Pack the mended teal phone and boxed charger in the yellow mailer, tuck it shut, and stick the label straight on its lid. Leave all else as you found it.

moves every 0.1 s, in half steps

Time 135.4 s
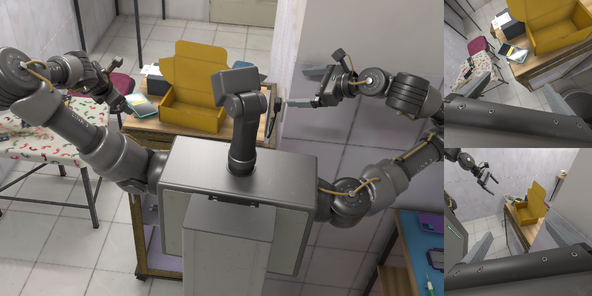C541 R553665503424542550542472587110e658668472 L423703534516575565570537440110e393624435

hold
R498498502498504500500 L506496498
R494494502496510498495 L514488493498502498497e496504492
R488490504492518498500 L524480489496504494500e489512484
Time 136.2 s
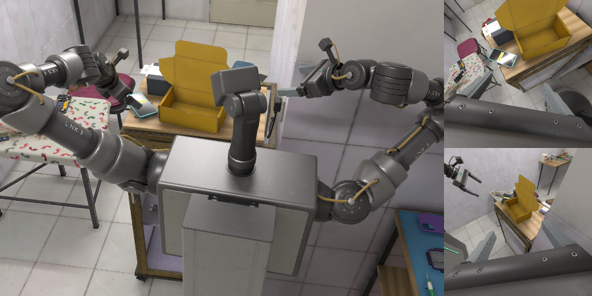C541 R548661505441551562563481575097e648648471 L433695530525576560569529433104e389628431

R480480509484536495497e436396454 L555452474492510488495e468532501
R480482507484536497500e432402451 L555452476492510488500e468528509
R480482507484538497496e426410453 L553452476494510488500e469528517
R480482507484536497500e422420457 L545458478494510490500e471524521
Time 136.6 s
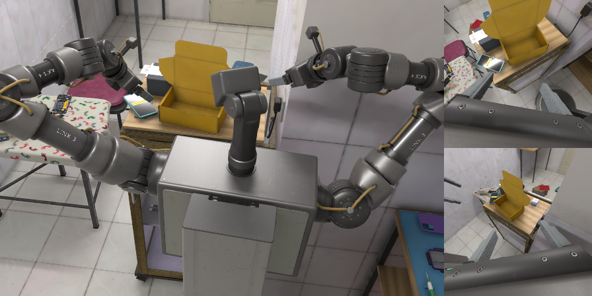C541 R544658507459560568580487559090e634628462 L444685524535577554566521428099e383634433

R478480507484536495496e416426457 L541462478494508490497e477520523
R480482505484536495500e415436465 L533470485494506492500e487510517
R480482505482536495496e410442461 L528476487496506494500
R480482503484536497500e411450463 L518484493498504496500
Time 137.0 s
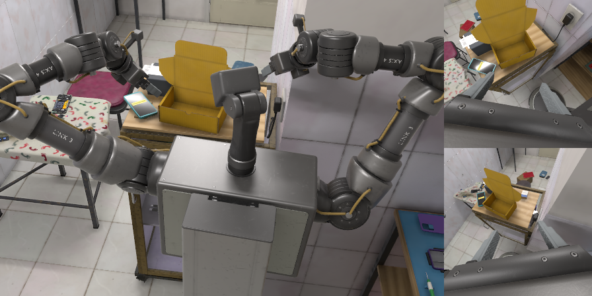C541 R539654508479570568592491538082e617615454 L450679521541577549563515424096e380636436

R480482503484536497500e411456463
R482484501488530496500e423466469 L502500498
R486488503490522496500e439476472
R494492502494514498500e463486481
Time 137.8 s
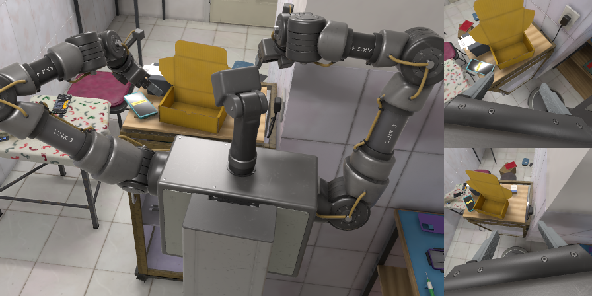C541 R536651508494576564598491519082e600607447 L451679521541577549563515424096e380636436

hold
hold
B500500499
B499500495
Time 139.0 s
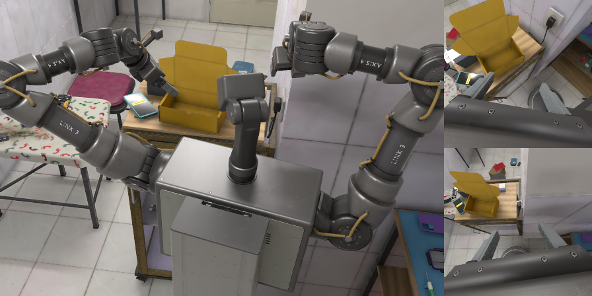C541 R547651497504576565599491505082e601607429 L465679523548577542551514415096e382636448

B486501452
B485501448
R502500500 B484501446
B482501442
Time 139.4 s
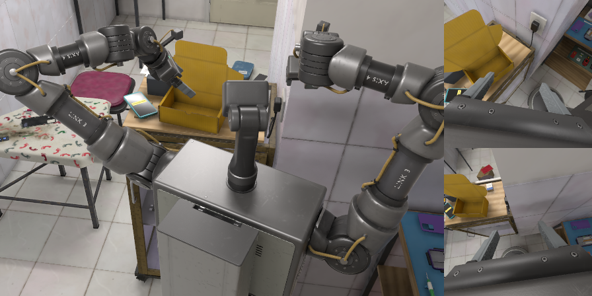C541 R557651485514576563599491490082e599607410 L479679523554577534538514409096e386636461

B480501437
L500498498 B480501434
B479501430
L502500500500502500500 B478502427
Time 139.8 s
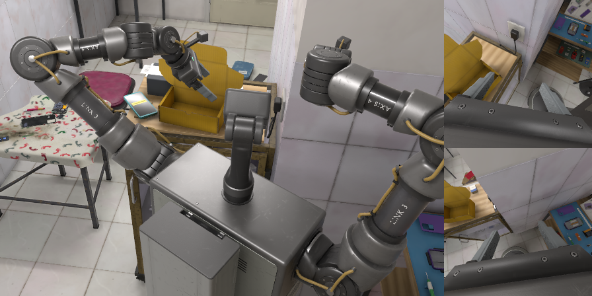C541 R566651466526576559595491470082e593607385 L497679519560577523519514403096e394636476

B477502424
B476502422
B476502421
B475502418
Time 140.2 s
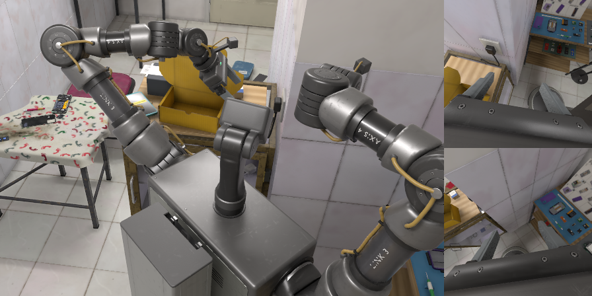C541 R572651443539576552586491449082e580607358 L517679510563577508495514401096e406636492

B474502416
B474502414
B474502413
B473503411
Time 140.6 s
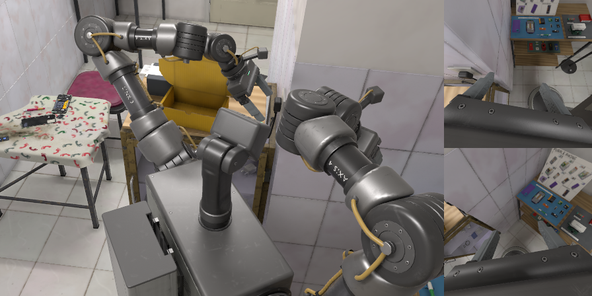C541 R572651417550576541570491430082e559607333 L536679495564577492471514405096e424636506

B472503410
B473503411
R498500498 B473503412
B473503411
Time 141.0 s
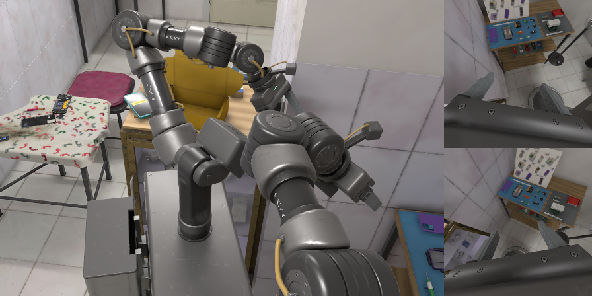C541 R567651393558576528552491415082e531607313 L549679478560577478450514415096e445636515

B472503411
B473503411
B473503412
B473503413
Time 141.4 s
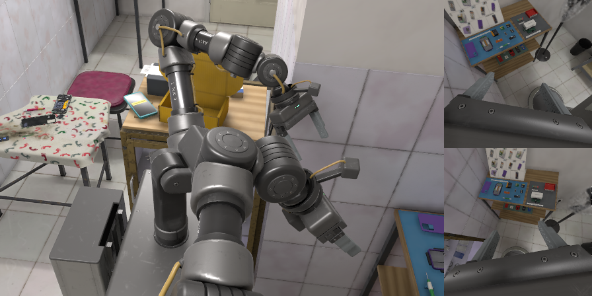C541 R552651366564576510525491404082e498607300 L560679452551577461427514433096e469636518

B474503415
B475503417
B475503418
B475503420
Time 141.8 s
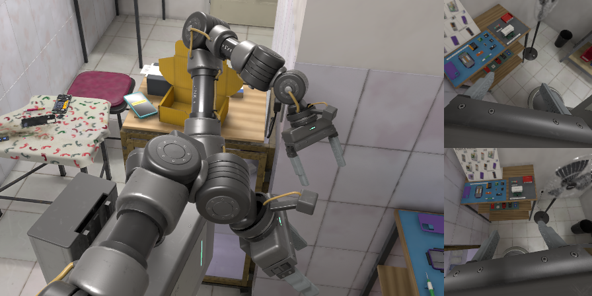C541 R534651348564576494501491400082e465607297 L563679430540577450413514453096e491636516

B476503423
B477503424
B479502429
B479502431
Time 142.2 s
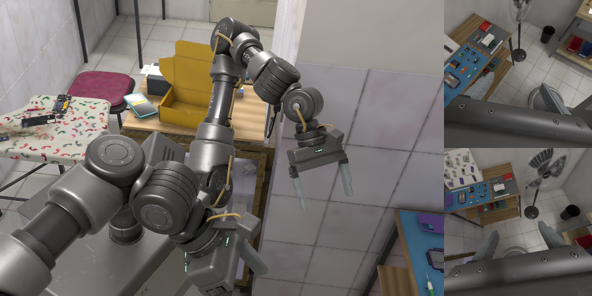C541 R514651336561576480479491403082e435607302 L560679409528577442405514473096e509636509

B480502434
B481502437
R500498502 B482502441
B483502446
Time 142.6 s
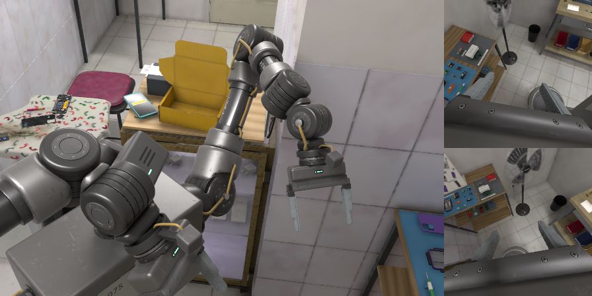C541 R498651330557576470463491408082e412607311 L556679394518577439402514490096e524636499

R502500500 B485502449
B486502453
B487502457
L500500500 B488502462
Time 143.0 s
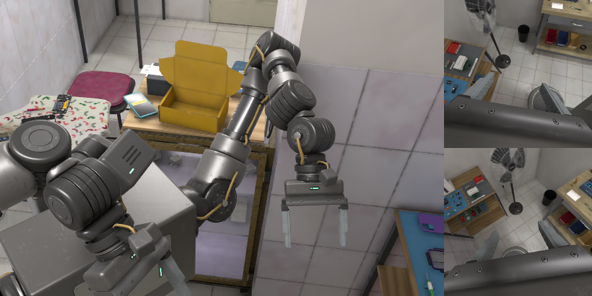C541 R484651327552576462450491414082e395607320 L550679382509577437401514504096e533636491

B490502466
R500500502 L500500502 B491502471
B492502474
R502500500 B494502479
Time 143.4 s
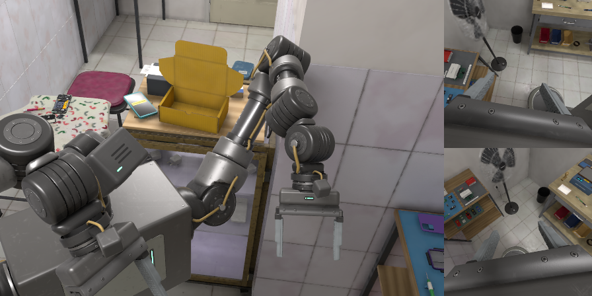C541 R473651326548576457442491419082e385607328 L544679375502577436402514514096e539636485

B496502483
L500500502500498500500 B497502487
B498502491
B499501497
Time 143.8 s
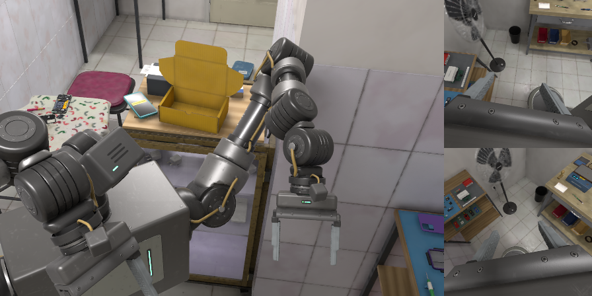C541 R470651326547576455439491421082e382607331 L543679373501577436402514516096e540636483

B496501504
B490501513
B482501526
R498498506 B474500541
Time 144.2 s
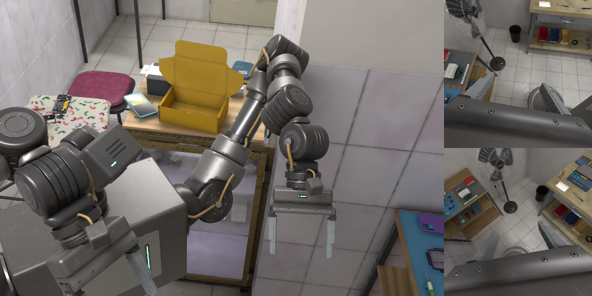C541 R469651330547577456441491420082e381607334 L541679378502577436402514514096e537636487

L496496508 B467499556
B461498569
R500498506 L500498508 B456497576
R500500504500498500500 B451496581
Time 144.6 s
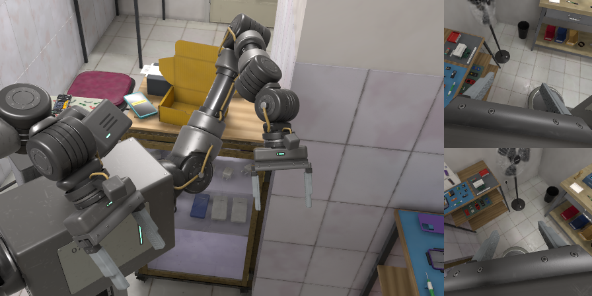C541 R472651352554576464454491412082e383607340 L535679411512577437401514499096e517636514

R498500500 B445494587
B440493590
B438493590
B435492591
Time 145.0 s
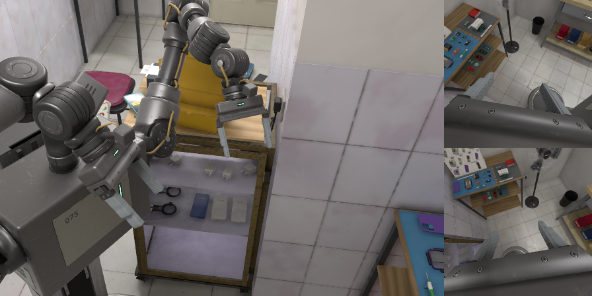C541 R469651383561576479477491403082e386607350 L516679455527577442404514475096e475636551

B435492590
B433492589
B433492586
B435492583
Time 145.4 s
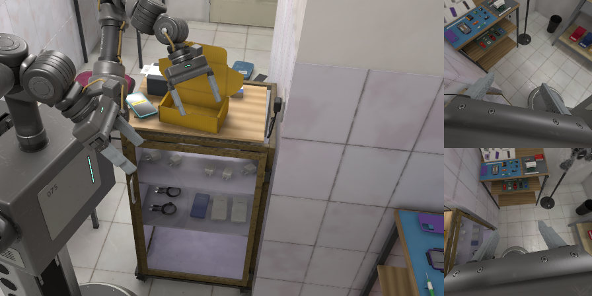C541 R457651415564576495503491400082e386607362 L485679497541577451414514451096e420636579

B437493579
B440493573
B444494568
B448495562
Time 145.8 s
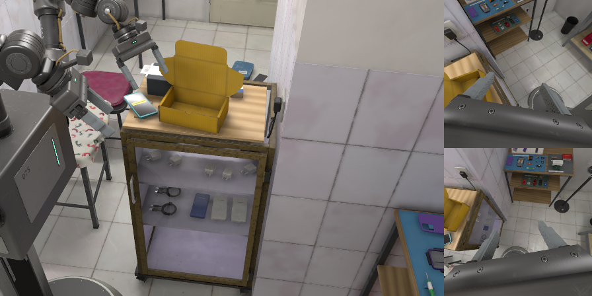C541 R439651440564576509525491404082e382607372 L448679526551577461427514433096e365636591

L502500496 B454495554
B459496549
B466496540
R504500496 B473497529
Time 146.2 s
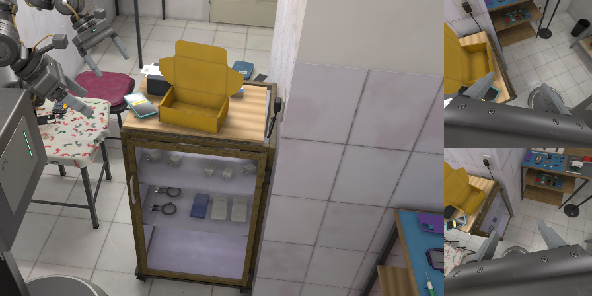C541 R425650455562576519540491409082e378607379 L419679541557577470439515422096e326636592

L506502496 B480498518
R506502496 L508502496 B487498508
R506502496500502500500 B494498503
R506502498 B502498507
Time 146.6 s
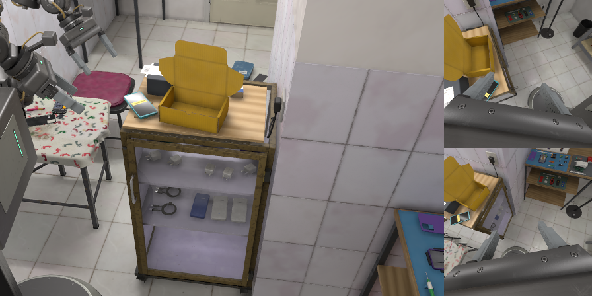C541 R420651456562576520541491409082e375607380 L413679542557577471441515421096e314636591

B513498519
B523499540
R508502504 B532500562
L506502504 B539502577
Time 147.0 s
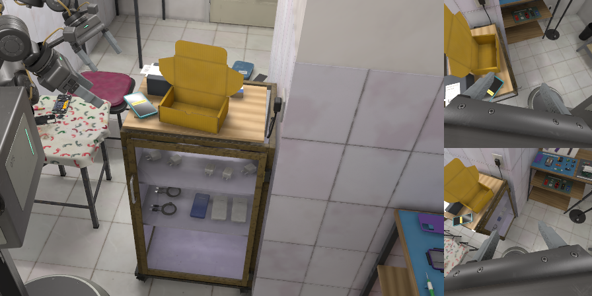C541 R430651465560576526549491413082e388607384 L416679550559577476448515416096e314636591

B545503584
R500500504500498500500 L498500504 B547504588
B548504587
B545504581
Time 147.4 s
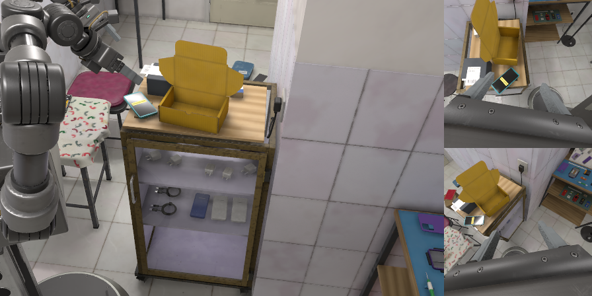C541 R446651489552576539567491427082e422607400 L413679569563577490467514407096e305636587

B541504573
B533503560
B526503545
L496498498 B515502527
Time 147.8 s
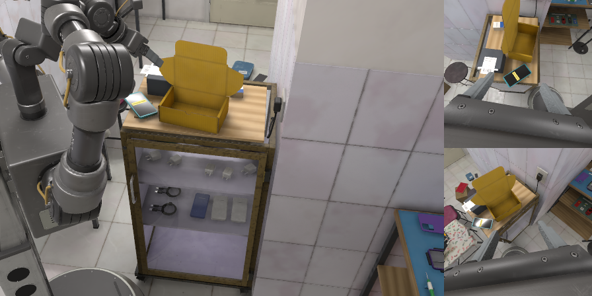C541 R454651508546576546578491438082e445607418 L409679582564577499481514403096e299636582

R496498494500502500500 L498498496
R498498492 L500498494
hold
hold
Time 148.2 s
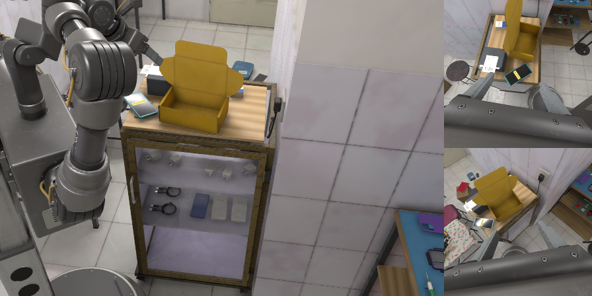C541 R453650508546576546578491438082e447607420 L408679581564577500483515403096e298636581

hold
hold
hold
hold
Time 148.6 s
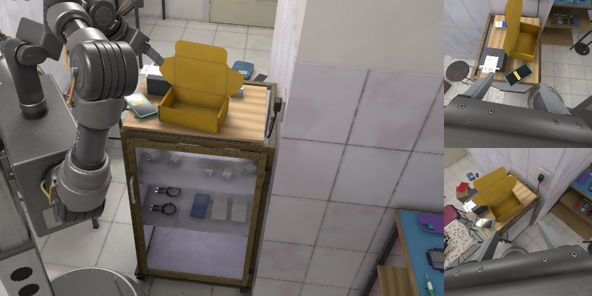C541 R454651508546576546578491438082e447607420 L408679582564577500482514403096e298636581

hold
hold
B500500500
L500500502
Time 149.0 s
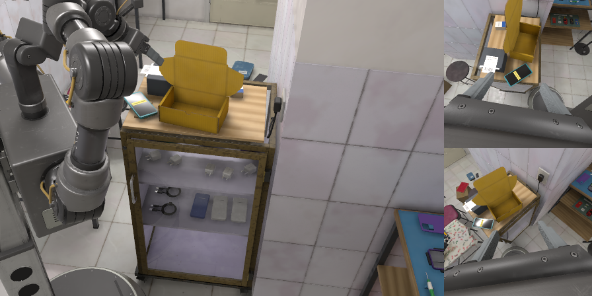C541 R454651508546576546578491438082e447607420 L408679582564577500482514403096e298636581

L496500506498498498500
L492500512496498496500
L487502521494498492500
L483506529494496490500e475540517
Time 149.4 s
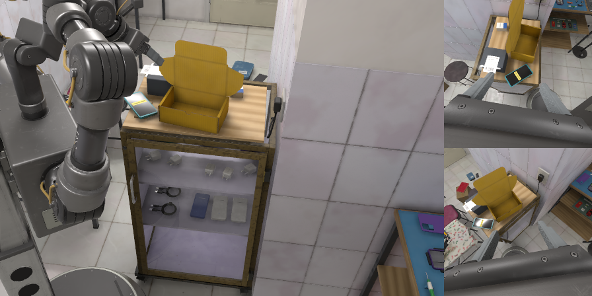C541 R454651508546576546578491438082e447607420 L407679584566575499484512402096e296640584

L481512535490496490500e471548519
L481516537488496490500
L481520537486498489500
L485528537485498487500
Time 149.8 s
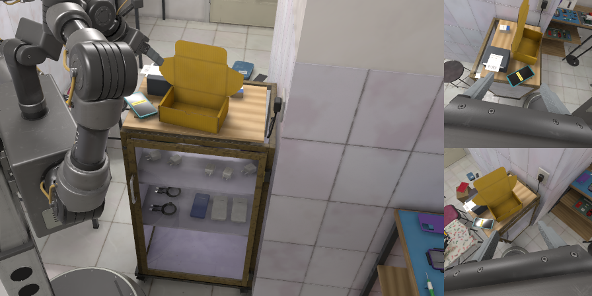C541 R454651508546576546578491438082e447607420 L403682592573568493487504401096e290652589

L489536534483502487500
L497544528484504489500
L507552522484508491500e506592554
L518558511484514493500e520594561
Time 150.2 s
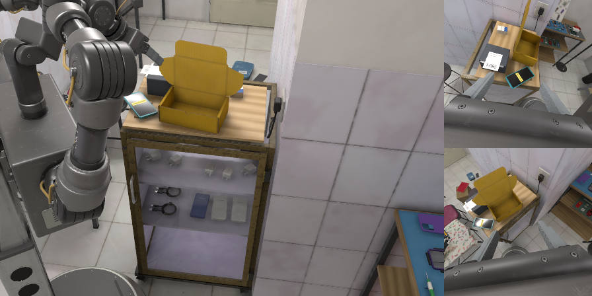C541 R453651508546576546578491438082e447607420 L403692597577561482482494402096e288670598

L530560499484518495500e537596569
L538560489488522496500e551586566
L547560476492526498500e565576568
L553560466496530502500e579560567
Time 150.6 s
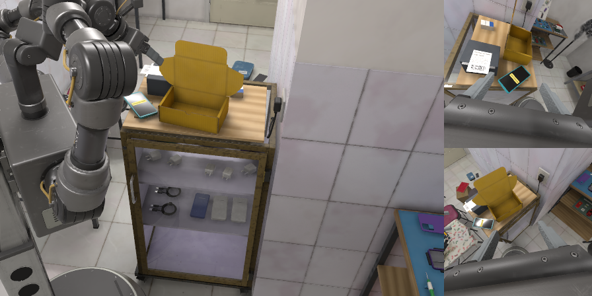C541 R453651508546576546578491438082e447607420 L411704595574557465466486407096e298688612

L554558456500532506500e591542565
L554554452504534508500e596530556
L550548448508536510500e602512550
L544546448514536511500e602490542
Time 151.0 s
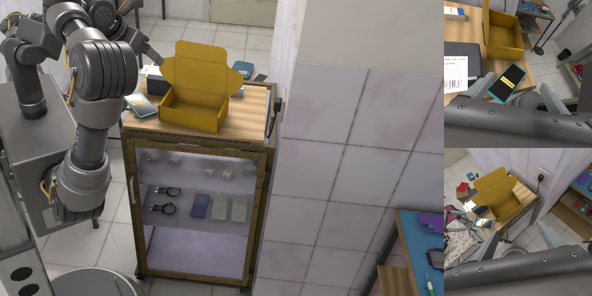C541 R454651508546576546578491438082e447607420 L422715585560562450445487417096e317694624

L536542453518534511500e597474532
Re498502500 L528538459523532513500e593464524
L521536467525530515500e591456517
L513532477527528515500e582446507
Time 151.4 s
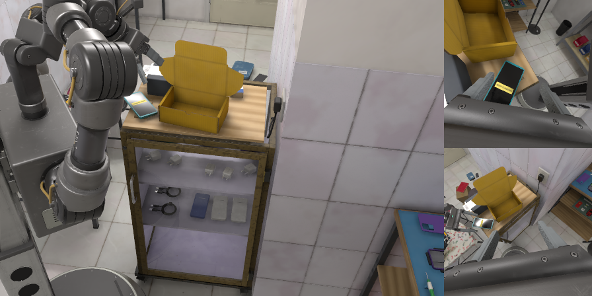C541 R454651508546576546578491438082e447607420 L427723577542575449429493430096e336688629

L508528488527524515500e572442501
L504524496527520515500e564440496
L500520502527516513500e552444492
L498514506524514511500e542448490
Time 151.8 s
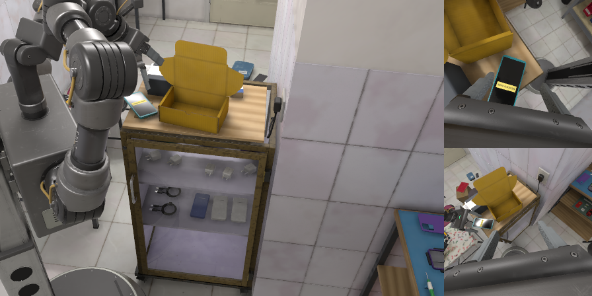C541 R454651508546576546578491438082e447607420 L428727577528587460420498440096e349676629

L496510508520512509500e532454489
L496506510516508507500e526462489
L496504510512506506500e516472491
L496502508508504506500e512480494
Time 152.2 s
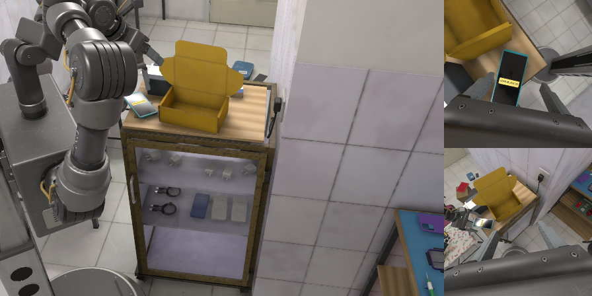C541 R454651508546576546578491438082e447607420 L427729579522592468417500444096e354668627

hold
L500500500502500500500
L500500498
hold
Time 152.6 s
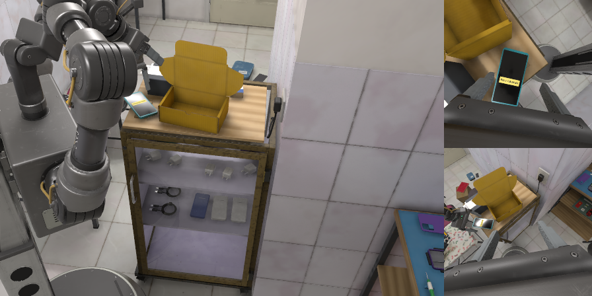C541 R454651508546576546578491438082e447607420 L427729579521593469417500445096e355667626

hold
L508516502
L518534503500502502497
L522550503
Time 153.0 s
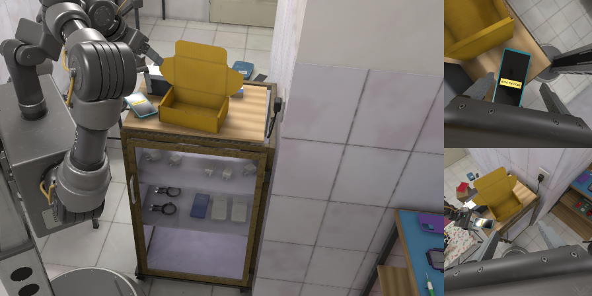C541 R453651508546576546578491438082e447607420 L429733579520593469416499445096e357668626

L520554503500502500500
L512548504500502498496
L504536502
L500520500
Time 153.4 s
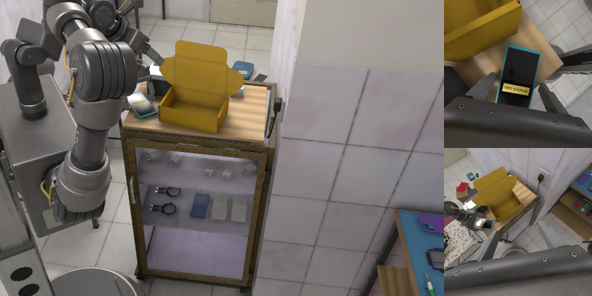C541 R454651508546576546578491438082e447607420 L431741580520593468416500446090e361673628

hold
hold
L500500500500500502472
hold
